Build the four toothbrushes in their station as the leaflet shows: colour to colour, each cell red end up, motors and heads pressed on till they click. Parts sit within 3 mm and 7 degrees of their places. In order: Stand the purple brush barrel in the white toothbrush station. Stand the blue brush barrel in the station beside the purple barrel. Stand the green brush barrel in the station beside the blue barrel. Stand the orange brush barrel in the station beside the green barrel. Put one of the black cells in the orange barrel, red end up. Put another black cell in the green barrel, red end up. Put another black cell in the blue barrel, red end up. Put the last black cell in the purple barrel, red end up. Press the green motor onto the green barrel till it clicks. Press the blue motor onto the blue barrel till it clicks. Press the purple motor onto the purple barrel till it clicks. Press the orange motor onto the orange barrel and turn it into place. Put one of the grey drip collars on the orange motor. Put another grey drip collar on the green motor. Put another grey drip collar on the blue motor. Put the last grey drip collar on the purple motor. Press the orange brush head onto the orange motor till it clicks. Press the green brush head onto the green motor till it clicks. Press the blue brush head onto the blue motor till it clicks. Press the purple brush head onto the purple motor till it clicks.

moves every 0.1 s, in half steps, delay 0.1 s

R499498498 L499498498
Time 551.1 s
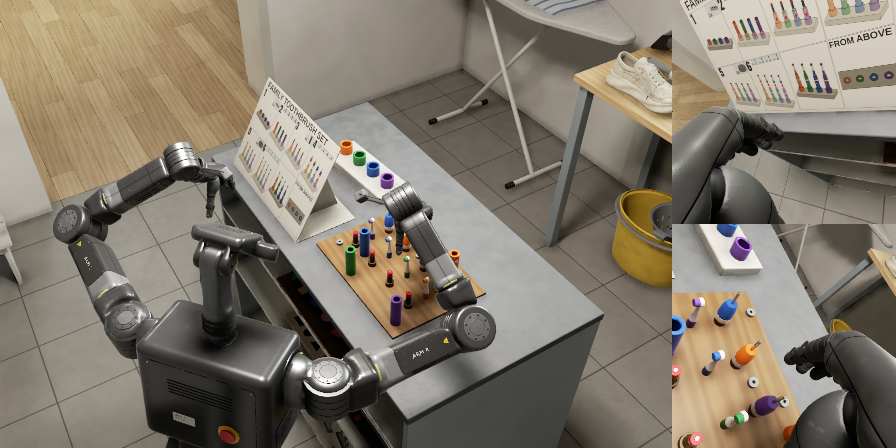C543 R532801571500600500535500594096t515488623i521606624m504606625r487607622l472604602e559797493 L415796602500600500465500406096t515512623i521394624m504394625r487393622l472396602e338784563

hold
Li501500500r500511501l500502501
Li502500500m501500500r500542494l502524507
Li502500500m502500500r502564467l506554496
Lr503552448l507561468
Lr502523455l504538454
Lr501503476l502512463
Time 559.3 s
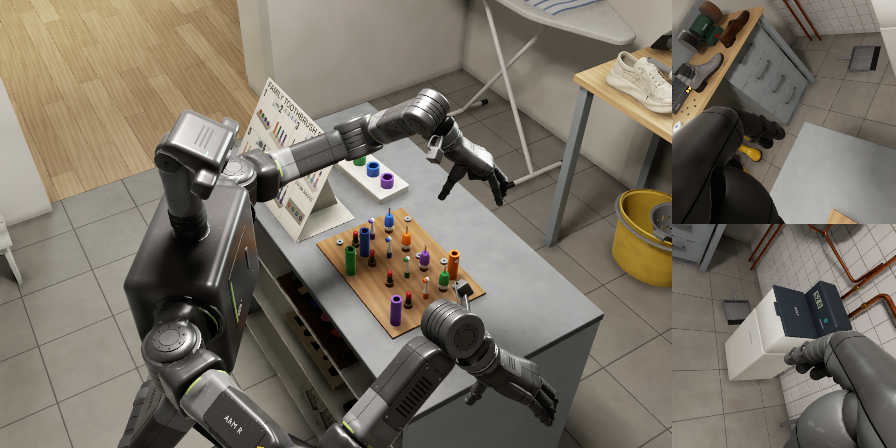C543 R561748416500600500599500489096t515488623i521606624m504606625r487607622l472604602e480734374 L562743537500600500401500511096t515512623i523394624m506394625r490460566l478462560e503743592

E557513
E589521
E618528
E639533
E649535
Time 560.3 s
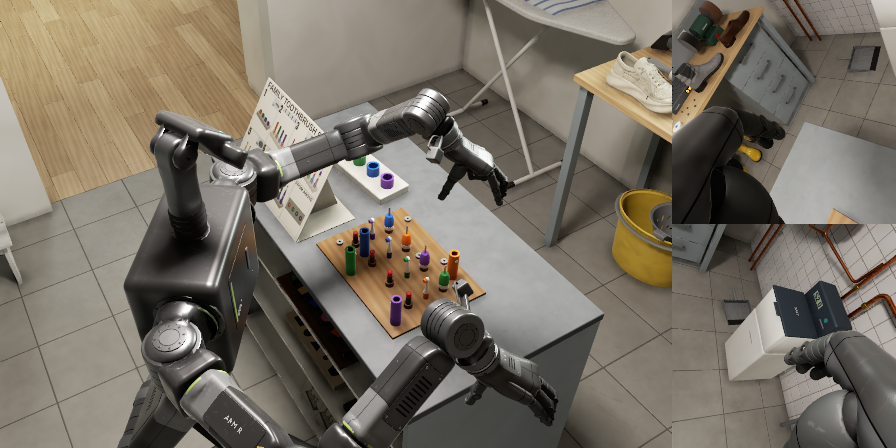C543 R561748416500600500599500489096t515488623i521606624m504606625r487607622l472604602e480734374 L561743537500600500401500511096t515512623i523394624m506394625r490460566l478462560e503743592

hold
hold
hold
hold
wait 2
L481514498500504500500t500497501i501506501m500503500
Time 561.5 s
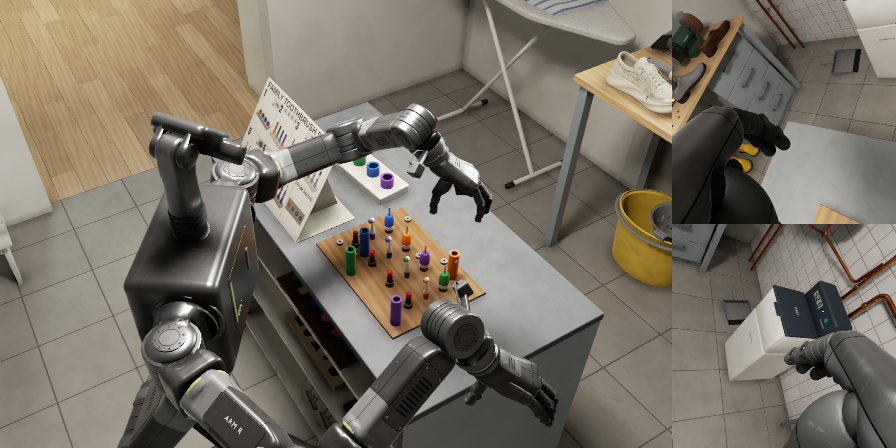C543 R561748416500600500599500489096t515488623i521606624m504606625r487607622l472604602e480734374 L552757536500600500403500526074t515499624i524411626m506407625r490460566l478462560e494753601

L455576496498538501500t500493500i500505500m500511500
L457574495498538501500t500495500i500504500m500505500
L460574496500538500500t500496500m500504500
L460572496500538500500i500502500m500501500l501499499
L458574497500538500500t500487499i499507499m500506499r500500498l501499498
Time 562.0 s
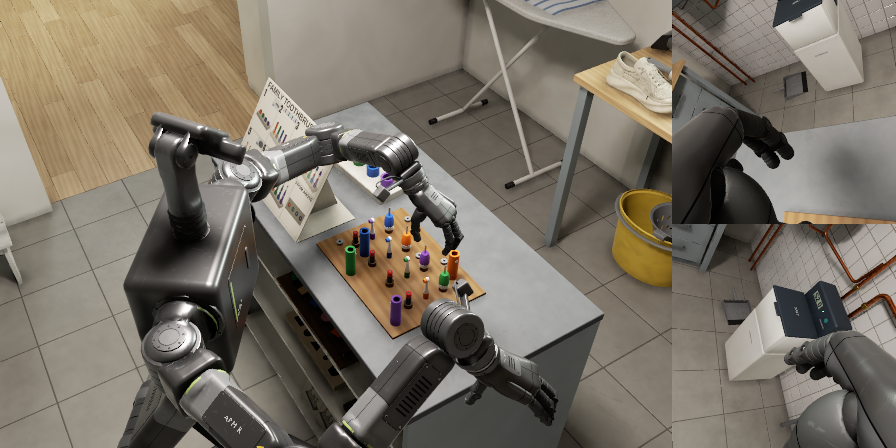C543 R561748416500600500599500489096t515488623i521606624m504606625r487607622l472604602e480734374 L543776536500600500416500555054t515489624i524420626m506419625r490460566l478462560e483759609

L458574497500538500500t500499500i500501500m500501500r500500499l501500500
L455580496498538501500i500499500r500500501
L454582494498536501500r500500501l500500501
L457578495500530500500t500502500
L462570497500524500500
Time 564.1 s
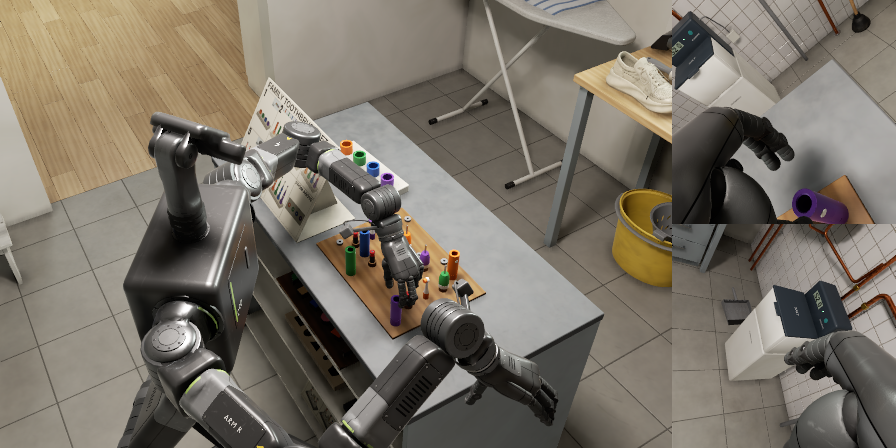C543 R561748416500600500599500489096t515488623i521606624m504606625r487607622l472604602e480734374 L525813534500600500452500588050t515486624i524421625m506421625r490460566l479461560e467765616

L499536512499500498500
L498546510t500495500i500505500m500505500
L497542504t500493499m500503499r500500499
L497532499t500499500m500501500r500499500
L497524499t500495499i500503499m500503499r500500499
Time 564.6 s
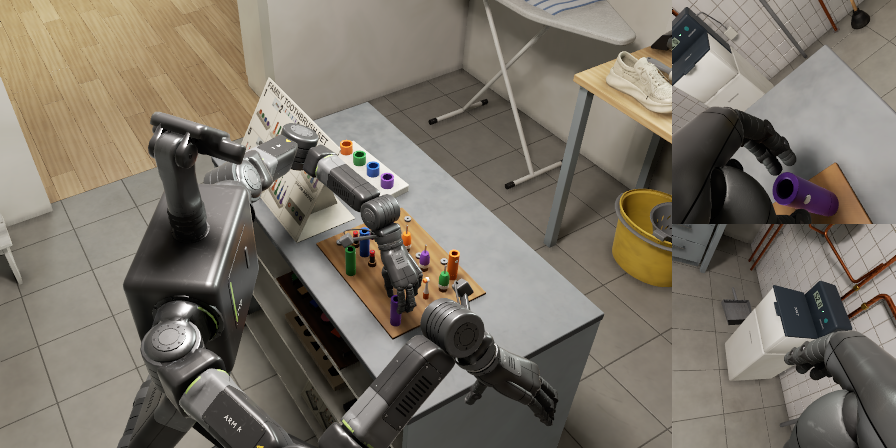C543 R561748416500600500599500489096t515488623i521606624m504606625r487607622l472604602e480734374 L525823536500600500452500588037t515478624i524426625m506427625r490460566l479461560e465767616

L497516499t500502501i500501500m500500501r500500501
L497512499i500499500
hold
Lt500501500i500499500
Lr500500499
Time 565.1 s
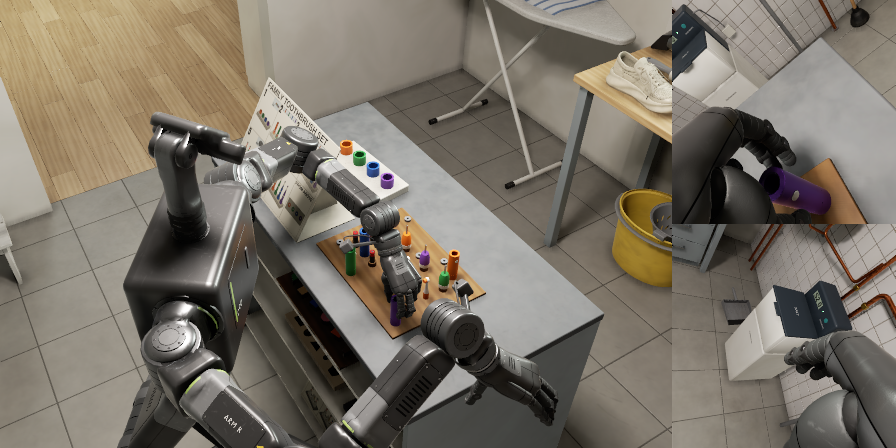C543 R561748416500600500599500489096t515488623i521606624m504606625r487607622l472604602e480734374 L525827536500600500452500588038t515480625i524426625m506427626r490460566l479461560e464769616

hold
Lt500496500i500502500m500504500
L500500500t500494500i500504500m500506500
Li500504500m500506499
L500500500t500495500i500504500m500506499
Lt500495500i500504500m500506500
Lt500495500i500504500
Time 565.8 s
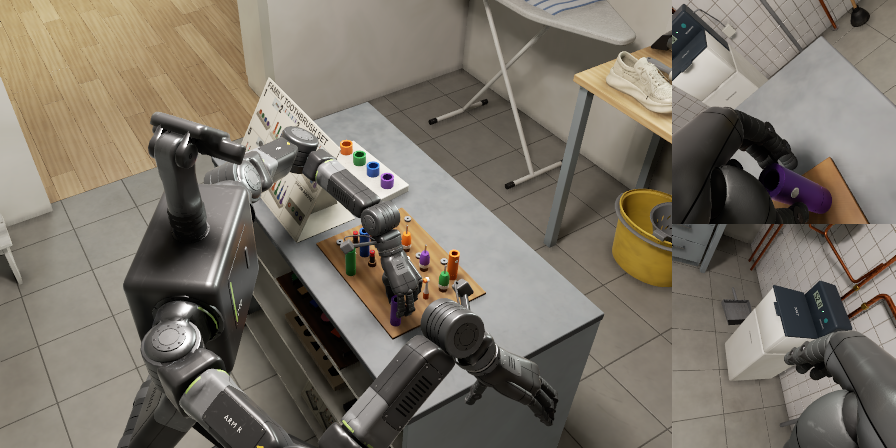C543 R561748416500600500599500489096t515488623i521606624m504606625r487607622l472604602e480734374 L525827536500600500452500588025t515473625i524431625m506435625r490460566l479461560e465769616

L497498499t499500500i500504500m501502500
Li500504500m501499499
Lt500500499i500505500
Lt500497499i500499500m500501500
Lt501490498i500502499m499505499r500500499l500500499
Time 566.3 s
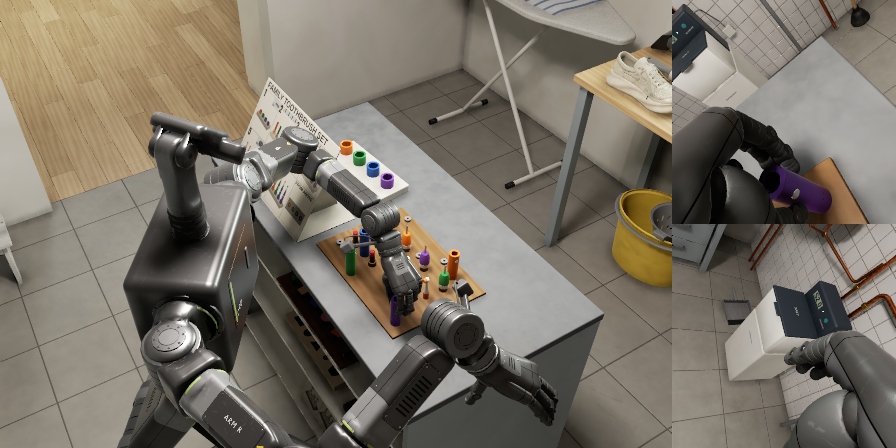C543 R561748416500600500599500489096t515488623i521606624m504606625r487607622l472604602e480734374 L525827536500600500452500588023t515474625i524436626m507436625r490460566l479461560e464769616

Lt502484496i499505498m499508498r500500497l500500497
L497496499t502484496i499507498l501500497
L498484501t501488497m500506498r500500497
L499468503500498500500r500500497l501499498
L497454513500496500500t500489497l500500498
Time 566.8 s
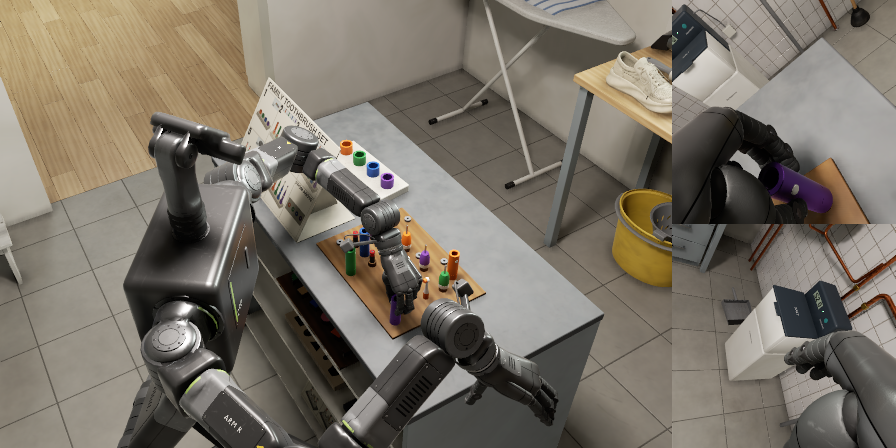C543 R561748416500600500599500489096t515488623i521606624m504606625r487607622l472604602e480734374 L525824536500600500452500588019t516471624i524436625m506437625r490460562l479460556e464768616

L498444528500494500500r500500497l500500498
L499440555500488500500r500500497l500500498
L499444577500484500500
L498456593500482500500r500499498l500499498
L500464601500478500500
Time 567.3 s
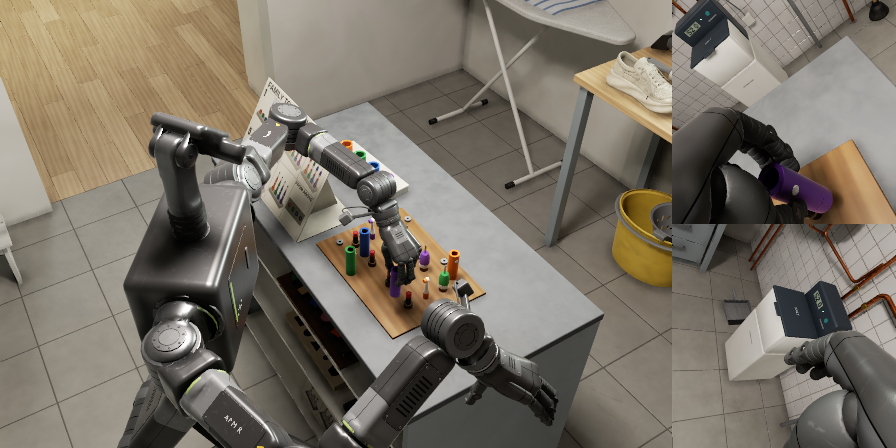C543 R561748416500600500599500489096t515488623i521606624m504606625r487607622l472604602e480734374 L525811549501600500443501582019t516471624i524436625m506437625r490460559l479460553e458756622

L498472606501476502500
L498476606500474500500t499489497m500506497r499499499l500499499
L501482607500474500500
L502482609500472500500
L501482607500470500500t500488497r500499499
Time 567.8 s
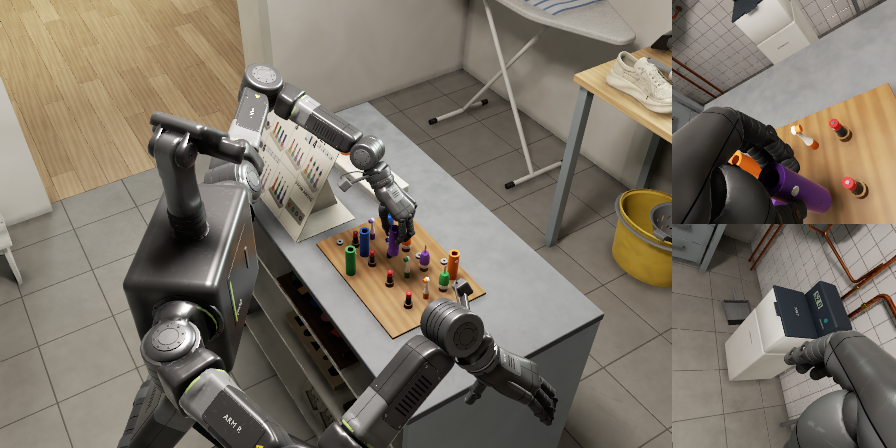C543 R560748416500600500599500489096t515488623i521606624m504606625r487607622l472604602e480734374 L526805578500600500426501567019t515471624i524436625m506437625r490459557l478459552e445730626

L499482608501470502500
L499484608501470502500
L499484608502470499500
L499482608502470499500
L499482608500470500500
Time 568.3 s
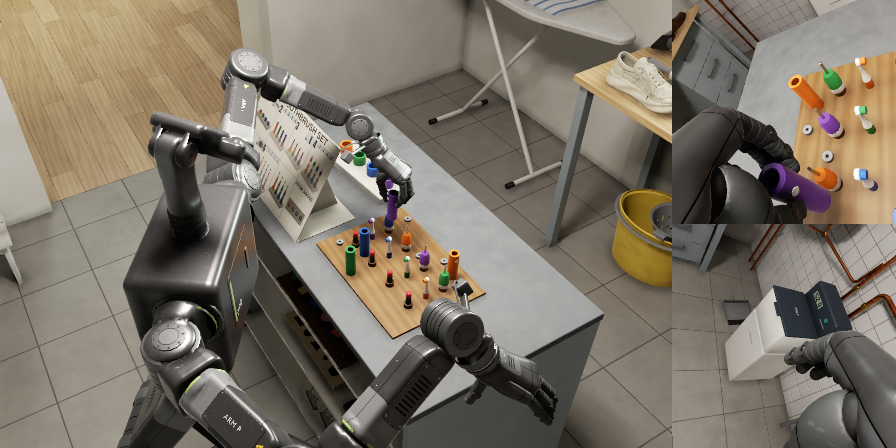C543 R560748417500600500599500489096t515488623i521606624m504606625r487607622l472604602e480734374 L526801610500600500409500542019t515471624i524436625m506437625r490458556l478458551e436719625

L499482608501470502500
L500484606503472501500
L501486607502474499500t501488497r500499499l500500499
L501488607500476500500
L500496606500478500500
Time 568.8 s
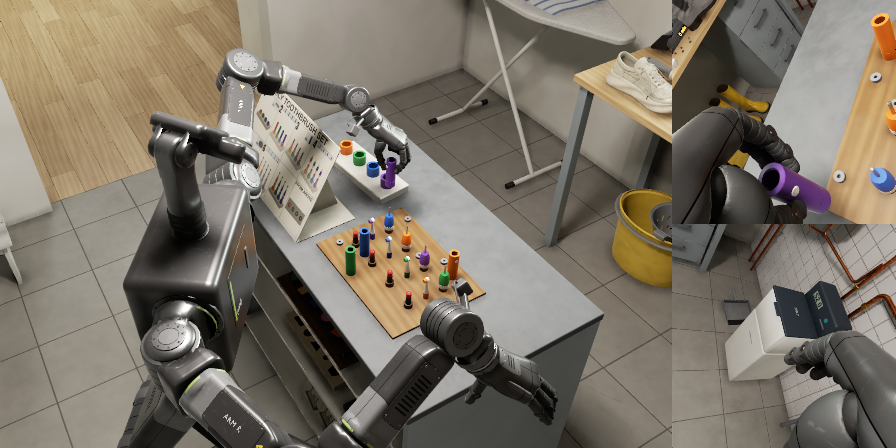C543 R560748416500600500599500489096t515488623i521606624m504606625r487607622l472604602e480734374 L526798636500600500402500520019t515471624i524436625m506437625r490457556l478458551e434720625

L500506601503480501500m500507498
L500518588503484501500
L500526570502488499500t501486496i499507498m500507497
L500532543502490499500t501484496i499508498m499508497
L498532523t501483495
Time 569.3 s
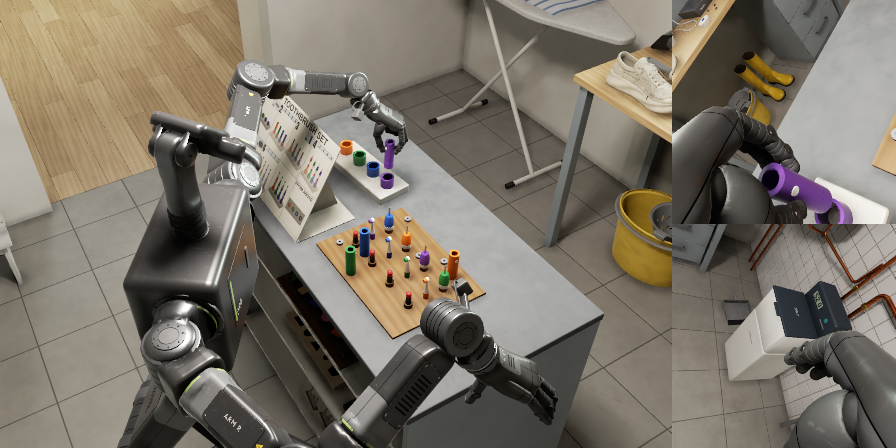C543 R561748417500600500599500489096t515488623i521606624m504606625r487607622l472604602e480734374 L527802660500600500400500505019t515471624i524436625m507437625r490457556l478458551e439728626

L499528507
L499522503500498500500t501489497i498505498m500506497
hold
hold
L497498499t500488497m500506498
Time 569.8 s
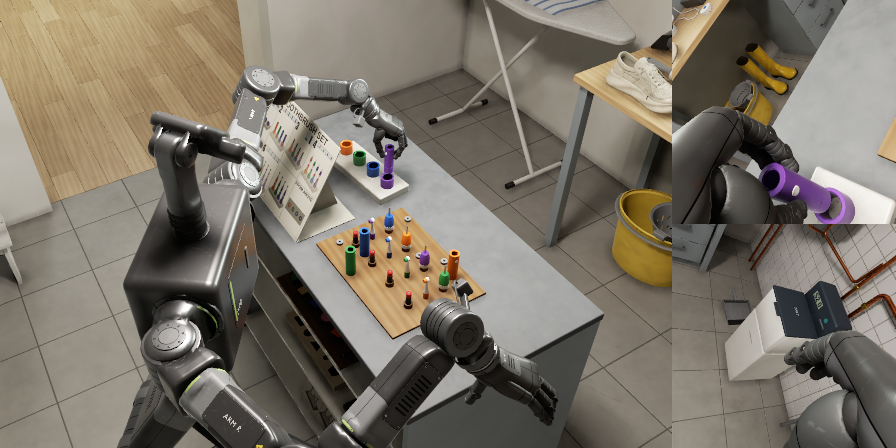C543 R561748416500600500599500489096t515488623i521606624m504606625r487607622l472604602e480734374 L527809662500600500400500503019t515471624i523436625m506438625r490457556l478458551e442732627

hold
hold
hold
hold
L500496496
hold
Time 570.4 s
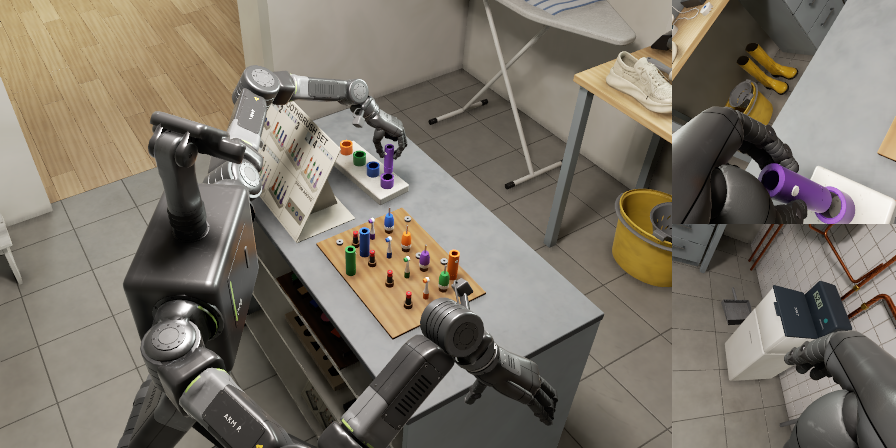C543 R560748416500600500599500489096t515488623i521606624m504606625r487607622l472604602e480734374 L527809662500600500400500503019t515471624i523436625m506437625r490457556l478458551e442732627

hold
L499496498
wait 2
L497502499502516499500
L496510500502530499500
L497518499499534498500t499489497i500506499
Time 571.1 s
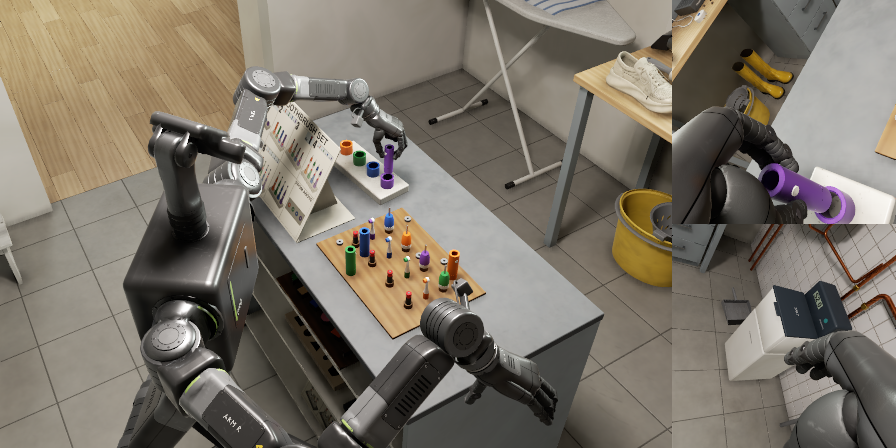C543 R560748416500600500599500489096t515488623i521606624m504606625r487607622l472604602e480734374 L527809662500600500401500510019t515471624i523436625m506437625r490457556l478458551e443733627

L497524499499530498500
L497526499500518500500
L497524499
L498524496
L496524497
